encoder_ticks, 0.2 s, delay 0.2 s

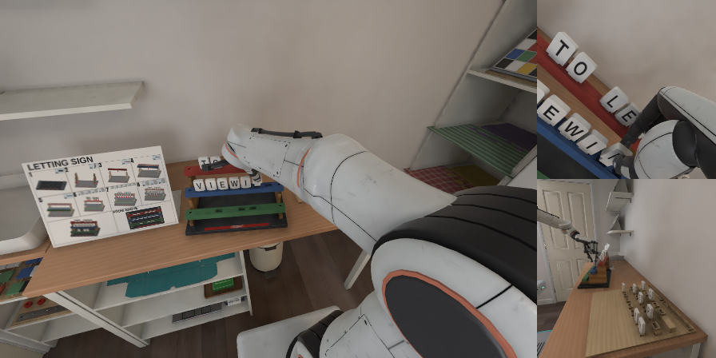R joints -14 -9 122 -59 40 42, 592 41 189, 14 -22 -97, 98 -13 17, 0, tips 21 52 176, 23 81 178, 9 63 92, -15 60 82, -31 58 74. Torso joints 463. Base. Camera 22 137 677, 73 -18 -66, -23 -97 0
1883,1943,3441,1381,2500,2525,0,21,52,176,23,81,178,9,63,92,-15,60,82,-31,58,74,463,0,0,2048

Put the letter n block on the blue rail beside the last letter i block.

1886,1944,3442,1383,2496,2524,0,22,58,175,23,77,177,9,63,91,-14,59,82,-30,58,74,463,0,0,2048
